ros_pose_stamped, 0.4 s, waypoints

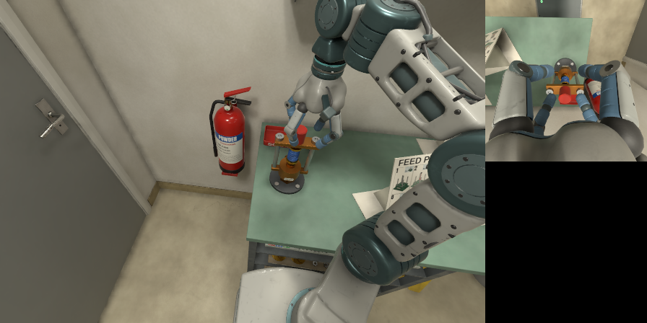R 434 66 1180, 0 0 -100, 71 71 0, 65, tips 0 -42 157, 43 0 157, 0 42 158, -42 0 158. Base. Camera 16 173 1559, 62 8 -78, 13 -99 0
pose: {position: {x: 0.4341, y: 0.0662, z: 1.1802}, orientation: {x: -0.383, y: -0.924, z: -0.002, w: 0.000}}
gripper: {position: 0.0655}
thumb: {thumb_x: 0.0000, thumb_y: -0.0421, thumb_z: 0.1574}
index: {index_x: 0.0427, index_y: 0.0000, index_z: 0.1575}
middle: {middle_x: 0.0000, middle_y: 0.0424, middle_z: 0.1577}
ring: {ring_x: -0.0425, ring_y: 0.0000, ring_z: 0.1577}
base: {forward: 0.0000, left: 0.0000, turn_left: 0.000}

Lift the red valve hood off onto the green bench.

pose: {position: {x: 0.5182, y: 0.0623, z: 1.1492}, orientation: {x: -0.386, y: -0.923, z: -0.002, w: 0.000}}
gripper: {position: 0.0658}
thumb: {thumb_x: 0.0000, thumb_y: -0.0423, thumb_z: 0.1575}
index: {index_x: 0.0421, index_y: 0.0000, index_z: 0.1577}
middle: {middle_x: 0.0000, middle_y: 0.0428, middle_z: 0.1577}
ring: {ring_x: -0.0428, ring_y: 0.0000, ring_z: 0.1577}
